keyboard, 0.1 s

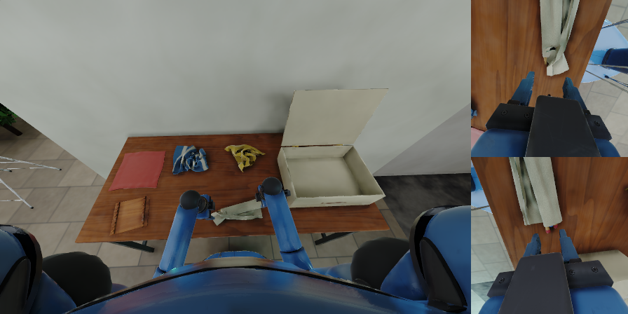R 136 768 296, -1 99 14, -21 -14 97, 40. L -117 768 245, 20 97 14, 7 13 -99, 60. Base. Camera 874, 0 80 60, 100 0 0

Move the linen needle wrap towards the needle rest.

R> d1 f1 w1 L> d1 f2
